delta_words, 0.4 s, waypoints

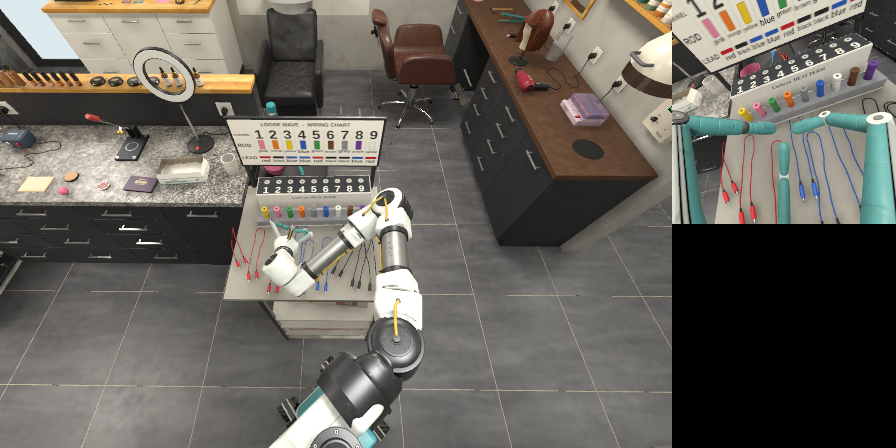R -169 943 572, -2 59 81, 65 62 -44, 23, tips 0 -18 167, 16 9 167, -16 9 167. Base. Head -42 57. Camera 2043, 0 85 53, 100 0 0

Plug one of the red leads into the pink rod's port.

R left 129 down 79 away 5 tipnear 13 ccw 8 tipright 2 open 1t500500500i500500499m500500499 B500500500 E500500
